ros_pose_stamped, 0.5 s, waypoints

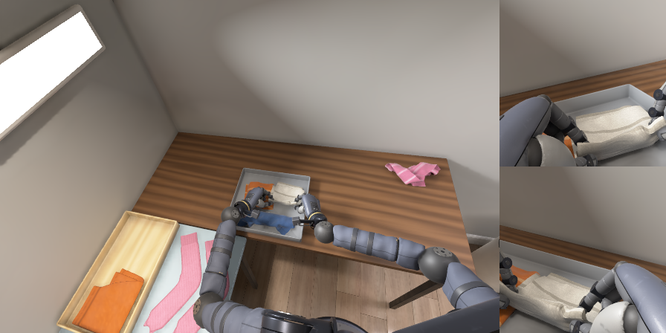R 569 257 40, 31 53 -79, 94 -2 35, 0, tips 15 39 123, 17 53 124, 6 45 63, -10 43 56, -22 42 50. L 571 363 39, 28 -54 -79, -94 2 -34, 0, tips 16 -37 124, 17 -53 125, 6 -45 62, -10 -43 56, -22 -41 51. Base. Camera 54 213 972, 58 24 -78, 21 -97 -14
right_pose: {position: {x: 0.5685, y: 0.2565, z: 0.0399}, orientation: {x: -0.641, y: -0.697, z: -0.314, w: 0.070}}
right_gripper: {position: 0.0000}
right_thumb: {thumb_x: 0.0152, thumb_y: 0.0386, thumb_z: 0.1229}
right_index: {index_x: 0.0166, index_y: 0.0534, index_z: 0.1237}
right_middle: {middle_x: 0.0063, middle_y: 0.0450, middle_z: 0.0625}
right_ring: {ring_x: -0.0101, ring_y: 0.0426, ring_z: 0.0559}
right_little: {little_x: -0.0218, little_y: 0.0419, little_z: 0.0505}
left_pose: {position: {x: 0.5715, y: 0.3635, z: 0.0390}, orientation: {x: 0.628, y: -0.709, z: 0.311, w: 0.078}}
left_gripper: {position: 0.0000}
left_thumb: {thumb_x: 0.0159, thumb_y: -0.0371, thumb_z: 0.1239}
left_index: {index_x: 0.0170, index_y: -0.0531, index_z: 0.1248}
left_middle: {middle_x: 0.0064, middle_y: -0.0449, middle_z: 0.0624}
left_ring: {ring_x: -0.0101, ring_y: -0.0426, ring_z: 0.0556}
left_little: {little_x: -0.0218, little_y: -0.0415, little_z: 0.0511}
base: {forward: 0.0000, left: 0.0000, turn_left: 0.000}

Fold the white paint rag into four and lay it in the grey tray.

right_pose: {position: {x: 0.5651, y: 0.2563, z: 0.0357}, orientation: {x: -0.642, y: -0.696, z: -0.314, w: 0.069}}
right_thumb: {thumb_x: 0.0189, thumb_y: 0.0655, thumb_z: 0.1104}
right_index: {index_x: 0.0216, index_y: 0.0293, index_z: 0.1107}
right_ring: {ring_x: -0.0106, ring_y: 0.0421, ring_z: 0.0565}
right_little: {little_x: -0.0214, little_y: 0.0419, little_z: 0.0504}
left_pose: {position: {x: 0.5669, y: 0.3637, z: 0.0343}, orientation: {x: 0.627, y: -0.711, z: 0.311, w: 0.076}}
left_thumb: {thumb_x: 0.0185, thumb_y: -0.0672, thumb_z: 0.1097}
left_index: {index_x: 0.0218, index_y: -0.0267, index_z: 0.1104}
left_middle: {middle_x: 0.0063, middle_y: -0.0447, middle_z: 0.0631}
left_ring: {ring_x: -0.0102, ring_y: -0.0429, ring_z: 0.0552}
left_little: {little_x: -0.0214, little_y: -0.0415, little_z: 0.0512}
